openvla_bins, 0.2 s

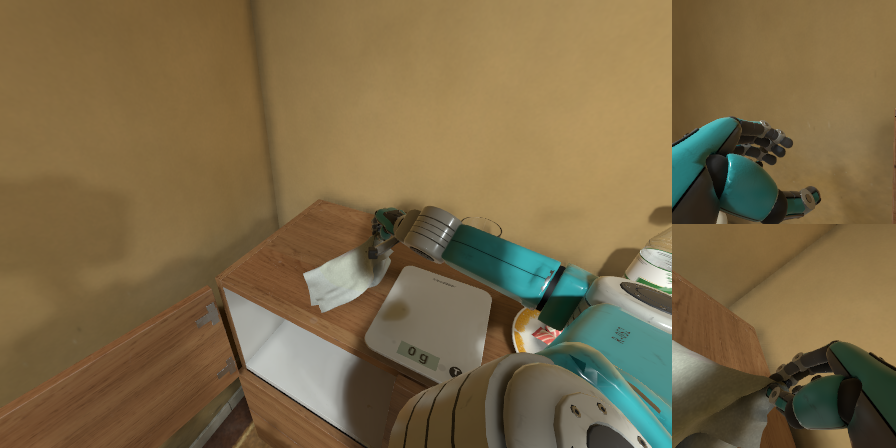R 78 22 540, -14 51 85, -28 -84 46, 0, tips 10 30 80, 13 39 82, 3 40 82, -8 35 81, -18 36 72. L -361 429 132, -44 -3 90, 87 24 43, 35, tips 10 -9 82, 14 -53 83, 2 -54 83, -8 -54 80, -18 -55 72. Head -60 33. Camera 1223, 0 -84 -55

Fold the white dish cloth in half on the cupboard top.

128 128 128 128 128 128 0 128 128 128 128 128 128 128 128 128 128 128 128 128 128 128 128 128 128 128 128 128 139 128 128 128 128 128 128 128 128 128 128 128 128 128 128 128 128 128
